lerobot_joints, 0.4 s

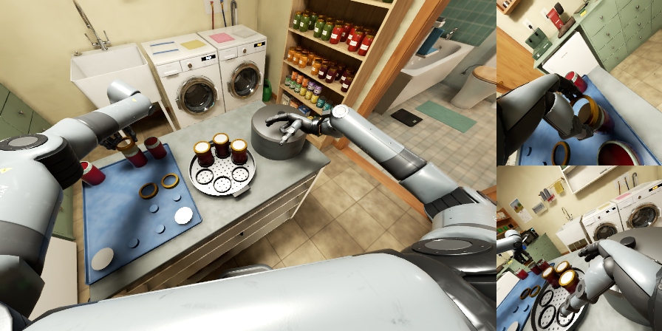R joints 19 61 -21 98 120 -43 12, 586 -186 202, -16 89 -42, 98 18 0, 96, tips 17 -13 122, 29 106 123, 6 107 125, -13 40 67. L joints 73 42 -84 43 66 -95 127, 681 430 145, -1 1 -100, 32 -95 -1, 64, tips 17 -6 124, 27 -87 125, 6 -88 124, -14 -43 56. Torso joints 738. Camera 123 -11 643, 58 -9 -81, -15 -99 0
{"right_j1.pos": 19.4, "right_j2.pos": 61.0, "right_j3.pos": -21.1, "right_j4.pos": 98.3, "right_j5.pos": 120.3, "right_j6.pos": -43.3, "right_j7.pos": 12.1, "right_grip.pos": 100, "right_thumb_x.pos": 17.4, "right_thumb_y.pos": -13.2, "right_thumb_z.pos": 121.8, "right_index_x.pos": 29.1, "right_index_y.pos": 106.2, "right_index_z.pos": 123.2, "right_middle_x.pos": 5.6, "right_middle_y.pos": 107.3, "right_middle_z.pos": 124.5, "right_ring_x.pos": -13.1, "right_ring_y.pos": 40.4, "right_ring_z.pos": 66.6, "left_j1.pos": 72.6, "left_j2.pos": 41.5, "left_j3.pos": -83.8, "left_j4.pos": 43.4, "left_j5.pos": 66.2, "left_j6.pos": -95.0, "left_j7.pos": 126.8, "left_grip.pos": 67, "left_thumb_x.pos": 16.8, "left_thumb_y.pos": -6.3, "left_thumb_z.pos": 123.7, "left_index_x.pos": 27.2, "left_index_y.pos": -86.8, "left_index_z.pos": 124.6, "left_middle_x.pos": 5.6, "left_middle_y.pos": -87.7, "left_middle_z.pos": 124.3, "left_ring_x.pos": -13.5, "left_ring_y.pos": -42.5, "left_ring_z.pos": 56.4, "t1.pos": 737.9}

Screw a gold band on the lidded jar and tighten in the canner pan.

{"right_j1.pos": 19.4, "right_j2.pos": 60.9, "right_j3.pos": -21.1, "right_j4.pos": 98.3, "right_j5.pos": 120.3, "right_j6.pos": -43.3, "right_j7.pos": 12.1, "right_grip.pos": 100, "right_thumb_x.pos": 17.5, "right_thumb_y.pos": -13.4, "right_thumb_z.pos": 122.1, "right_index_x.pos": 29.5, "right_index_y.pos": 105.7, "right_index_z.pos": 124.0, "right_middle_x.pos": 5.6, "right_middle_y.pos": 107.5, "right_middle_z.pos": 124.3, "right_ring_x.pos": -13.1, "right_ring_y.pos": 40.4, "right_ring_z.pos": 66.7, "left_j1.pos": 71.8, "left_j2.pos": 40.7, "left_j3.pos": -83.8, "left_j4.pos": 42.2, "left_j5.pos": 65.9, "left_j6.pos": -93.7, "left_j7.pos": 127.1, "left_grip.pos": 52, "left_thumb_x.pos": 19.8, "left_thumb_y.pos": -37.1, "left_thumb_z.pos": 119.8, "left_index_x.pos": 26.2, "left_index_y.pos": -72.4, "left_index_z.pos": 123.6, "left_middle_x.pos": 5.6, "left_middle_y.pos": -72.7, "left_middle_z.pos": 122.2, "left_ring_x.pos": -13.3, "left_ring_y.pos": -41.8, "left_ring_z.pos": 57.0, "t1.pos": 737.9}
